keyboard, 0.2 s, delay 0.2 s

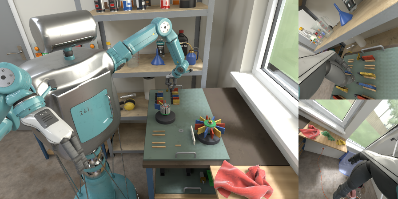R -224 363 340, 0 100 0, 81 0 -58, 96, tips 15 -12 123, 21 106 124, 4 106 125. L 118 647 1203, -1 100 1, 64 2 -77, 6, tips 15 -32 124, 15 -62 126, 6 -44 74. Base. Camera 1541, -3 52 85, 100 6 0

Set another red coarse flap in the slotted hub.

L> d14 f8 w26 e14
